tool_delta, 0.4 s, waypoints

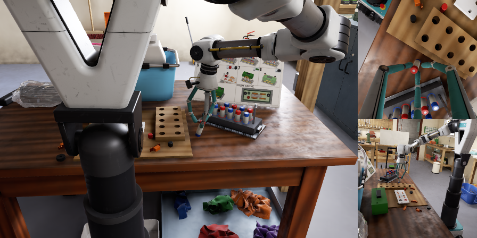R 85 532 963, -9 100 3, -8 -4 100, 24, tips 0 -21 202, 17 10 199, -11 8 200. Base. Camera 596, 0 47 88, 100 0 0

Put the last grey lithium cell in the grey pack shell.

R510506502505490500497t500501500i500500500m501498499 B500500500
